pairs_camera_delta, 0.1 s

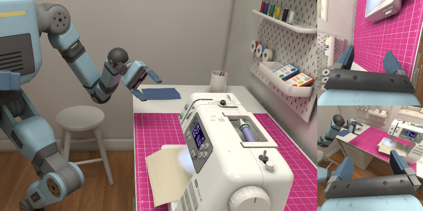R -347 -60 692, 80 0 59, 59 14 -80, 94. L -30 -58 1055, 69 68 -24, -61 73 32, 76. Camera 1334, 5 -90 -44

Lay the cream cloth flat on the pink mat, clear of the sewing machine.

R: position x=+0 y=+0 z=+0 rotation rx=+0.0 ry=+0.0 rz=+0.0 | L: position x=-7 y=+35 z=-40 rotation rx=+4.8 ry=-2.1 rz=-3.1 grip=-5
